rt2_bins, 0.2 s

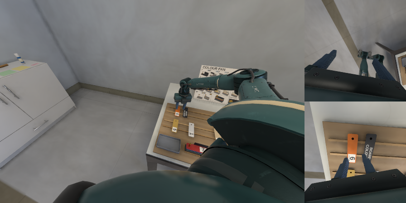R 428 -529 73, -1 0 -100, -56 -83 0, 41. L 405 339 400, 0 0 -100, 0 -100 0, 110. Base. Head -35 41. Camera 99 -48 612, 62 -43 -66, -57 -82 0

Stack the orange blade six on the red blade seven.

0 147 115 124 126 128 92 161 128 128 128 128 128 128 0 128 128 128 128 128
